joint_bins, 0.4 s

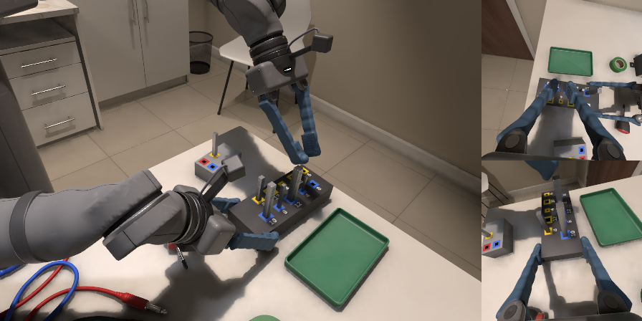R joints 35 22 -30 79 86 -72 158, 669 -88 25, 39 66 -64, 86 -51 0, 80. L joints 71 21 -75 77 -145 69 9, 730 13 124, 53 -31 -79, -51 -86 0, 17. Camera 735 -448 465, -19 75 -64, 95 30 7

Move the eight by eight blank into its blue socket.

128 128 128 128 128 128 128 144 140 112 113 134 129 164 137 35
